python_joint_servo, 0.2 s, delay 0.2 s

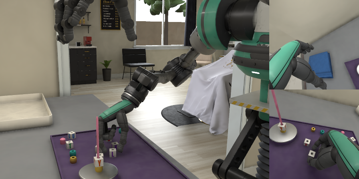R joints -10 50 -10 130 19 -62 74, 423 -230 31, 17 36 -92, 90 -44 0, 14, tips 15 26 125, 15 67 126, 6 43 74, -10 40 66, -21 40 59. L joints 83 7 -49 85 36 -107 50, 554 -13 335, 0 0 -100, -100 0 0, 96, tips 15 12 123, 21 -106 124, 4 -106 125, -13 -107 122, -28 -104 102. Torso joints 306. Camera 742 387 337, -52 -83 -20, -84 53 0
right.servo_j([-0.174, 0.872, -0.176, 2.275, 0.328, -1.090, 1.298])
right.gripper.move(0.014)
right.move_thumb(0.015, 0.026, 0.125)
right.move_index(0.015, 0.067, 0.126)
right.move_middle(0.006, 0.043, 0.074)
right.move_ring(-0.010, 0.040, 0.066)
right.move_little(-0.021, 0.040, 0.059)
left.servo_j([1.441, 0.129, -0.855, 1.479, 0.634, -1.875, 0.874])
left.gripper.move(0.096)
left.move_thumb(0.015, 0.012, 0.123)
left.move_index(0.021, -0.106, 0.124)
left.move_middle(0.004, -0.106, 0.125)
left.move_ring(-0.013, -0.107, 0.122)
left.move_little(-0.028, -0.104, 0.102)
torso.move(0.306)

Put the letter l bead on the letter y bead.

right.servo_j([-0.178, 0.863, -0.185, 2.259, 0.312, -1.074, 1.297])
right.gripper.move(0.002)
right.move_thumb(0.015, 0.034, 0.125)
right.move_index(0.016, 0.056, 0.126)
